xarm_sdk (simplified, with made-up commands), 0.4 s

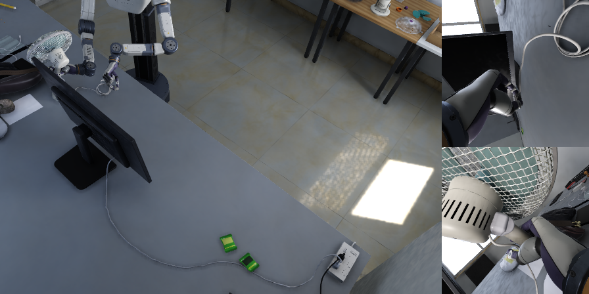R 710 -165 181, 99 -13 10, -16 -94 30, 19, tips 16 27 124, 21 59 126, 4 62 126, -12 63 122, -28 63 109. L 622 170 122, 46 66 -59, -82 57 0, 5, tips 15 -33 124, 16 -60 125, 7 -45 63, -10 -42 56, -22 -42 51. Base. Camera 1964 1090 1688, -59 -10 -80, -30 95 10
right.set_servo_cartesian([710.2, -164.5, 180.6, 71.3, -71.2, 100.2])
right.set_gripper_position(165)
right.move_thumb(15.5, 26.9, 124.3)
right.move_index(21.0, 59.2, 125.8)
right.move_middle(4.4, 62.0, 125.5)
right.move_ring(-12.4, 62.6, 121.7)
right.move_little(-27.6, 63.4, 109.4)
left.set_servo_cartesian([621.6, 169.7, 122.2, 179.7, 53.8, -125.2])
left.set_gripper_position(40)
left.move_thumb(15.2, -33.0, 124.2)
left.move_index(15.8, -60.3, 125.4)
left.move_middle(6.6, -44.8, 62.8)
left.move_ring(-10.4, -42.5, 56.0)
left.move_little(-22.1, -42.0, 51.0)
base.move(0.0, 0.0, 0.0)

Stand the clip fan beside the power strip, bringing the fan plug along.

right.set_servo_cartesian([710.1, -164.4, 180.5, 71.3, -71.2, 100.2])
right.set_gripper_position(30)
right.move_thumb(15.2, 34.7, 124.4)
right.move_index(21.0, 51.0, 125.8)
right.move_middle(4.4, 53.3, 125.6)
right.move_ring(-12.4, 54.4, 121.7)
right.move_little(-27.8, 63.2, 109.4)
left.set_servo_cartesian([621.7, 169.7, 122.3, 179.7, 53.8, -125.2])
left.set_gripper_position(0)
left.move_thumb(19.0, -65.2, 108.9)
left.move_index(21.5, -28.1, 109.2)
left.move_middle(6.5, -45.0, 63.4)
left.move_ring(-10.6, -42.7, 55.9)
left.move_little(-21.7, -42.0, 50.8)
base.move(0.0, 0.1, 0.0)
